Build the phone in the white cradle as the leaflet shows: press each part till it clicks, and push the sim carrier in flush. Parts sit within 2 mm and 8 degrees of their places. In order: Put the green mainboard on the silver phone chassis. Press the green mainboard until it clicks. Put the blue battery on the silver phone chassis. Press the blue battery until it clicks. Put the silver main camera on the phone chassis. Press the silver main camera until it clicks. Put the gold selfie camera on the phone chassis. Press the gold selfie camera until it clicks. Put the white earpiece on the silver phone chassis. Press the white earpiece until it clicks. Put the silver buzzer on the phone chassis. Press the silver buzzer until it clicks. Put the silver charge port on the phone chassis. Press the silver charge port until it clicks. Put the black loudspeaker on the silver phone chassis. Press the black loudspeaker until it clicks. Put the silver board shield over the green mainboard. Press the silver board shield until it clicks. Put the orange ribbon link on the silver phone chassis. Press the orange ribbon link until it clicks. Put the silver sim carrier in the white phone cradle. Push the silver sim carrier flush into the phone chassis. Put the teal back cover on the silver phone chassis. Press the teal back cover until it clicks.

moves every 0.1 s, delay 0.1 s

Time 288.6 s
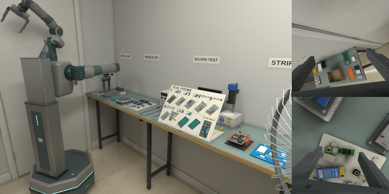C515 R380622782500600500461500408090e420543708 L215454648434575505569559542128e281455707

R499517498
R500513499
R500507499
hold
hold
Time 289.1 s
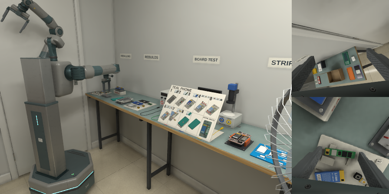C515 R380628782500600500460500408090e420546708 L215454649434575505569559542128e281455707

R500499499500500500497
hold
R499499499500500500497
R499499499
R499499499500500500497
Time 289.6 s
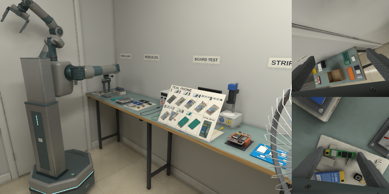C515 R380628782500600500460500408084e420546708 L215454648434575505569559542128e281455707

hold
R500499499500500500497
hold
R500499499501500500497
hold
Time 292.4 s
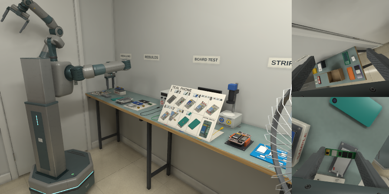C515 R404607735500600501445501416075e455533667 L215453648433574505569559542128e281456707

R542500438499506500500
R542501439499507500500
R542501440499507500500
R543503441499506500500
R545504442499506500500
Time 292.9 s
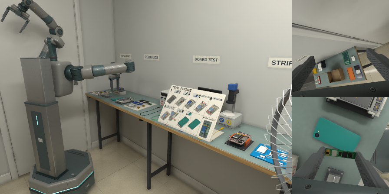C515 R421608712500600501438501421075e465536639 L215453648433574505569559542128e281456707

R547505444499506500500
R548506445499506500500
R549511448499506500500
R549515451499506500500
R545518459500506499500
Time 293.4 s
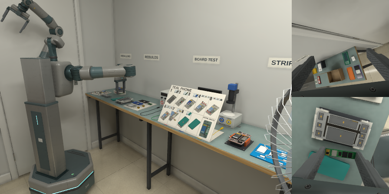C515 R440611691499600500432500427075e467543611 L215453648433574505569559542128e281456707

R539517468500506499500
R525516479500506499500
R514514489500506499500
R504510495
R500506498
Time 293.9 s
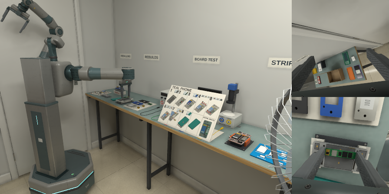C515 R450618683500600500427500432075e465546599 L215453648433574505569559542128e281456707

hold
hold
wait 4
R499498501
hold
hold
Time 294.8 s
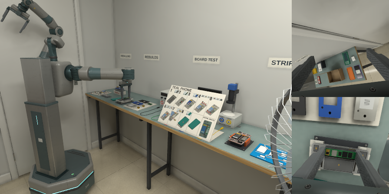C515 R450619683500600500426500432075e465546600 L215453648433574505569559542128e281456707

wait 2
R498504499
R498508499500501500500
R498510499
R499509499
hold
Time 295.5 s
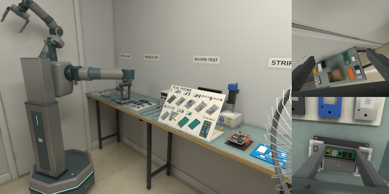C515 R450621683500600500426500433075e465546600 L215453648433574505569559542128e281456707

hold
hold
hold
hold
R499500500500500500507
hold
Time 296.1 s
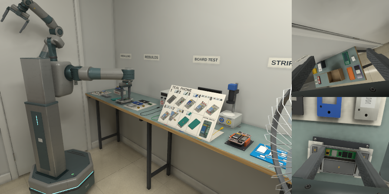C515 R450622683500600500426500433080e465547600 L215454648433575505569559542128e281456707

hold
hold
R499497499
R499493499
R499491499
hold
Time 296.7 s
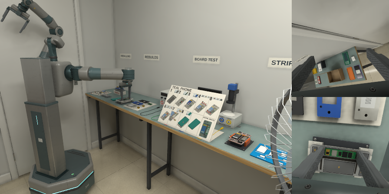C515 R450621683500600500426500433082e465546600 L215453648433574505569559542128e281456707

hold
hold
R499498500500500500460
R499499500500500500460
R499499500500500500460
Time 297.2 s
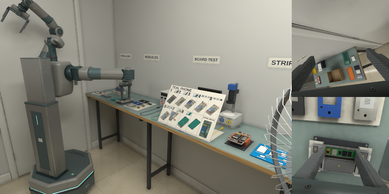C515 R450620683500600500426500433043e465546600 L215453648433574505569559542128e281456707

R499499499500500500460
R499499499500500500467
hold
hold
R499502499
R499505499
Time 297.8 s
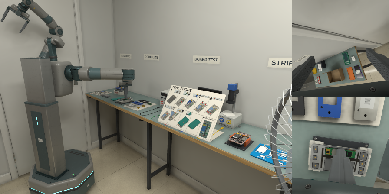C515 R450620683500600500426500433000e465546600 L215453648433574505569559542128e281456707

hold
hold
R499501500
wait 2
R499509500e499499503
R499516500e501500503
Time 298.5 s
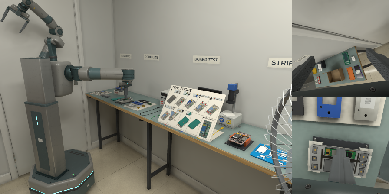C515 R451621683500600500426500433000e465546600 L215454648433575505569559542128e281456707

R499518500e501500503
hold
hold
hold
hold
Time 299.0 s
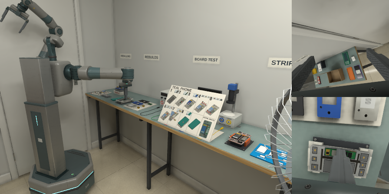C515 R451622683501600501426501433000e465546600 L214454648434575505569559543128e281456708

hold
R499502500
R497490501500501501540
R491481509500508501540
R484473519500516500540
R475468529500522500540e504486534
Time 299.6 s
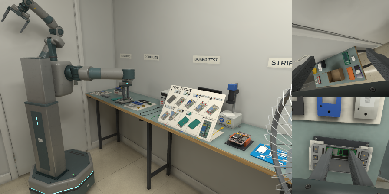C515 R449618685500600500422500438054e466545602 L216453649433574505569559542128e281456708

R469469535500525499537e504484545
R466475541500526500500e503483551
R464483544500527500500e501485556
R463489547500527500500e498484561
R462492547500527500500
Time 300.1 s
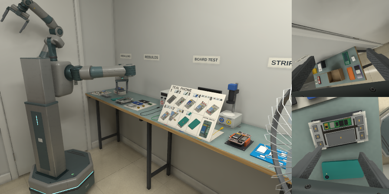C515 R437610701500600500405500468091e467539622 L215453648433574505569559542128e281456707

R461493547500527500500
R461494547501527500500
R461495547501527500500
R461496548501527500500
R461496548500527500500
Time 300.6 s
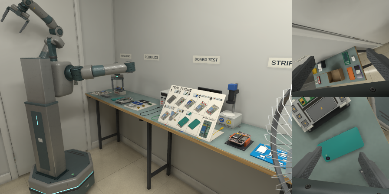C515 R423608719500600500400500504091e463535645 L215453648433575505569559542128e281456707

R461497548500527500500
R461498547500527500500e476492559
R461498547501527500500
R461499547501527500500
R461499548501527500500
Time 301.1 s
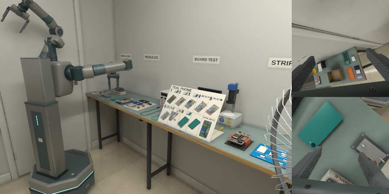C515 R408607738500600499408500539091e454532667 L215453648433575505569559542128e281456707

R461500548501527500500
R462500548501527500500
R462501547501527499500
R462502547501527499500e461498548
R461502547500527500500e459499546
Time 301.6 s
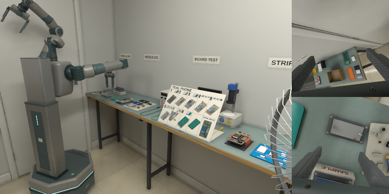C515 R394608757500600500428500570091e441531687 L215453648433574505569559542128e281456707

R461503548501527500500
R461503548501527500500
R461504547501527500500
R462506547501527500500
R463510546501527500500
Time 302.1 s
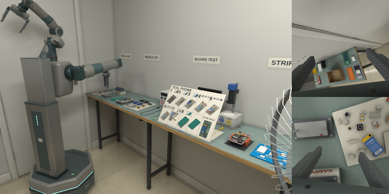C515 R381609773500600499455500589091e428532701 L215454648434575505569559542128e281456707

R465518543501527500500
R467525540501527499500
R472527534501527499500
R477526528501527499500
R486521518501527500500
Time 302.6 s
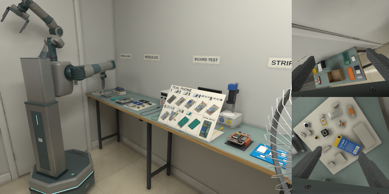C515 R367618791500600499493501600091e405539716 L215454649434575505569559542128e281456707

R492518509501525500500
R498511503501519500500
R499506500
hold
hold
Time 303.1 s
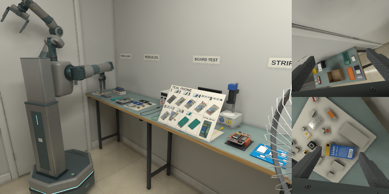C515 R365623793500600500517500599091e402542717 L215454648434575505569559542128e281456707

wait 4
R501499498
hold
R501499498
hold
hold
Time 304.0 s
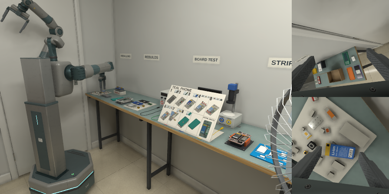C515 R365623793500600500517500599091e402542717 L215454648434575505569559542128e281456707

hold
R499506498
R499512498
R500514498
R500511499
hold
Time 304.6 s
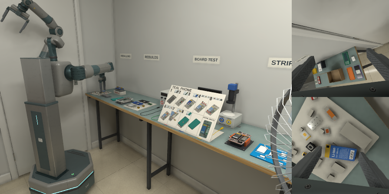C515 R365627793500600500517500599091e402544717 L215454649434575505569559542128e281456707

hold
hold
R500499499500500500497
hold
R500499499500500500497
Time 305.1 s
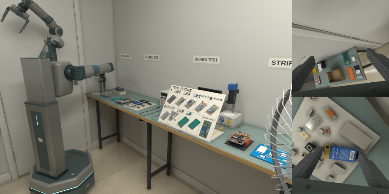C515 R366628793500600500517500599088e402544717 L215454648434575505569559542128e281456707

hold
R499499499500500500497
hold
R499499499500500500497
hold
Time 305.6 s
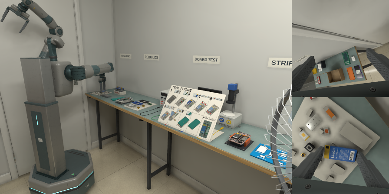C515 R365628793500600500517500599080e402544718 L215454648434575505569559542128e281456707

R500499499500500500497
hold
R500499498500500500497
hold
R500499498500500500497
R500499499500500500497
hold
R500499499500500500497
hold
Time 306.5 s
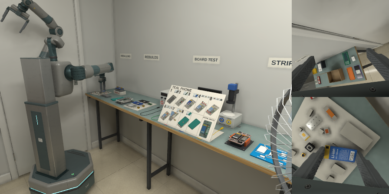C515 R365628793500600500517500599077e402544717 L215454648434575505569559542128e281456707

hold
R500491499
R501482498500499500500
R505474492500492500500
R511469484500484500500
R517466476500477500500
R522464470500474500500
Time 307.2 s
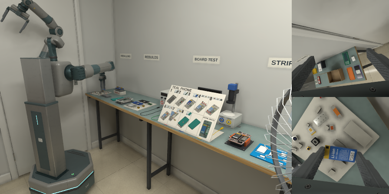C515 R368619789500600500504500600077e407539715 L215454649434575505569559542128e281456707

R526467465500473500500
R529473461500473500500
R531481457500473500500
R532487455499473500500
R533491454499473500500e543493464
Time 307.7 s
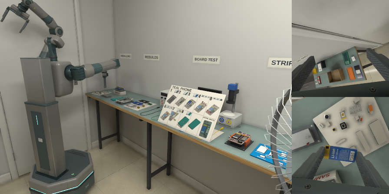C515 R379609775501600501469499595077e424532703 L215454648434575505569559542128e281456707

R534494453499473500500e541494463
R534495453499473500500
R534495453499473500500
R533496453499473500500
R534496454499473500500
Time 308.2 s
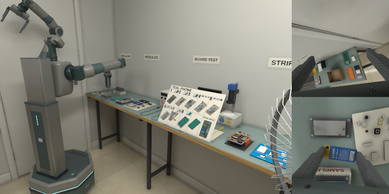C515 R392608757500600501437500577077e440530688 L215454648433575505569559542128e281456707

R534497454500473500500
R534498454500473500500
R533498454500474500500
R533499454499474500500
R533499454499473500500
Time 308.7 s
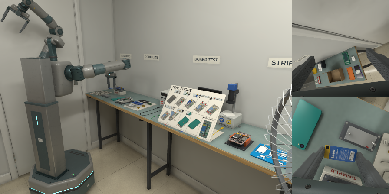C515 R406607740500600501413500550077e453532669 L215453648433574505569559542128e281456707

R533500453499473500500e523505451
R533501453499473500500e522505448
R533502453500473500500e519505448
R533502454500473500500
R533502454500473500500
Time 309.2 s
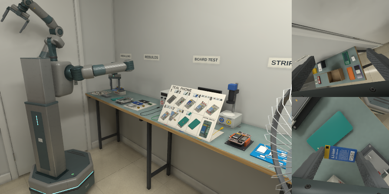C515 R419608722500600501401500516077e462534649 L215453648433574505569559542128e281456707

R533503454499473500500
R533504454499473499500
R533505454499473499500
R533507455500473499500
R532511456500473500500
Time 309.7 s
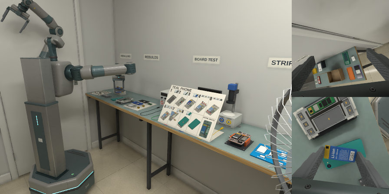C515 R432610705500600500402500480077e466539627 L215453648433574505569559542128e281456707

R531516457500473500500
R527518462500473500500
R522517469499473500500
R513516480499473500500
R507514489500474499500
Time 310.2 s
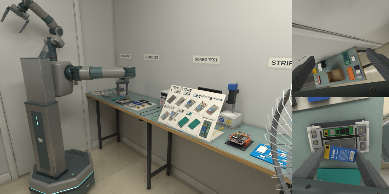C515 R443617691500600500416500446077e467544610 L215453648433574505569559543128e281456707

R502510496500481499500
R500505498
hold
hold
hold
